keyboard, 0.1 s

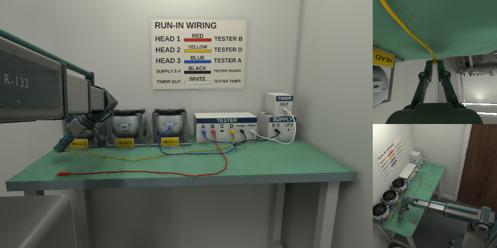R -436 264 823, -72 69 5, -8 0 -100, 12. Base. Camera 313, 0 22 98, 100 1 0

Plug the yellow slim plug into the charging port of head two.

> d11 r4 w5 e4 x12
